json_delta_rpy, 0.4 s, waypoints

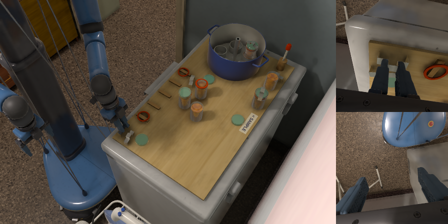R 174 -215 953, 0 0 -100, 0 100 0, 94. L 354 44 899, 32 -1 -95, 1 100 0, 17. Base. Camera 922 -406 2000, -34 46 -82, 81 59 -1

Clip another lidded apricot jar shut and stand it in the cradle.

{"right": {"position": {"x": 0.1, "y": 0.1, "z": 0.3}}, "left": {"position": {"x": 8.0, "y": 16.0, "z": 50.3}, "rotation": {"roll": 0.3, "pitch": -0.4, "yaw": -1.6}, "grip": 0.00}, "base": {"forward": -0.1, "left": -0.1, "turn_left": 0.0}}
